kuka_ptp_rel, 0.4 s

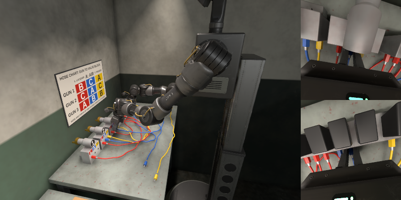R joints 28 1 -5 66 -13 -76 14, 650 -220 897, 31 2 -95, 7 -100 0, 15. L joints 36 -5 -34 56 -20 -73 57, 631 45 895, 31 2 -95, 7 -100 0, 15. Torso joints 937. Base. Camera 119 874 1512, 27 -88 -39, -96 -28 -2

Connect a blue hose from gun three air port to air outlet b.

R: PTP_REL {A1 0.49, A2 -0.04, A3 -0.23, A4 -0.91, A5 0.18, A6 0.36, A7 0.01}
R: GRIP(24.6)
L: PTP_REL {A1 0.32, A2 -0.12, A3 0.04, A4 -0.81, A5 0.08, A6 0.44, A7 -0.16}
L: GRIP(29.6)
SET_base({forward -0.4, left 0.0, turn_left -0.03})
